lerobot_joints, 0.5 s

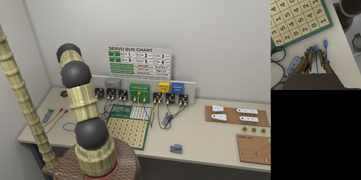R joints -36 37 52 72 -14 28 155, 459 270 23, -5 -17 -98, -96 29 -1, 21. Torso joints 359. Base. Camera -543 -373 1264, 74 24 -63, 27 -96 -5
{"j1.pos": -35.7, "j2.pos": 36.5, "j3.pos": 52.0, "j4.pos": 71.5, "j5.pos": -13.7, "j6.pos": 28.2, "j7.pos": 154.8, "grip.pos": 16, "t1.pos": 358.7, "forward.pos": 0.0, "left.pos": 0.0, "turn_left.pos": 0.0}

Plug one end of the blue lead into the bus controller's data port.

{"j1.pos": -35.7, "j2.pos": 36.9, "j3.pos": 51.9, "j4.pos": 71.2, "j5.pos": -13.6, "j6.pos": 28.2, "j7.pos": 154.8, "grip.pos": 0, "t1.pos": 358.6, "forward.pos": 0.0, "left.pos": 0.0, "turn_left.pos": 0.0}
